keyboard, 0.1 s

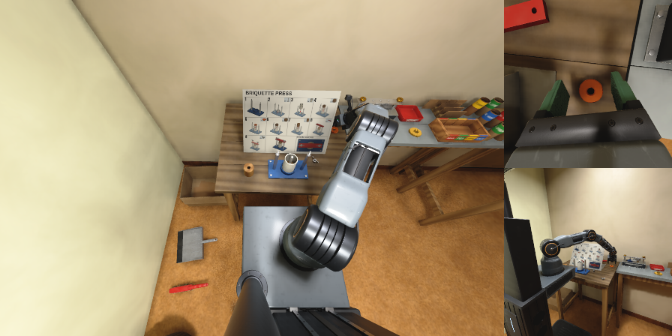R 454 721 663, -13 84 52, 97 0 24, 70. Base. Head 0 62. Camera 1593, 0 88 47, 100 0 0

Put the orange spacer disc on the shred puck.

> f5 s1
